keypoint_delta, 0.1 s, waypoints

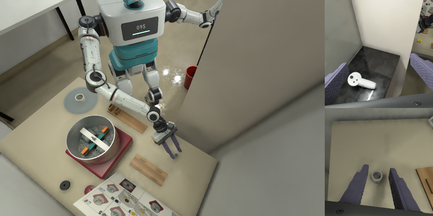R 141 820 187, 50 67 -55, -74 0 -67, 43. L 389 490 716, -8 52 -85, -100 -6 5, 128. Base. Camera 1627, 7 87 49, 100 -8 0

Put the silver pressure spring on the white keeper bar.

R506524494 L500501500 B500500500
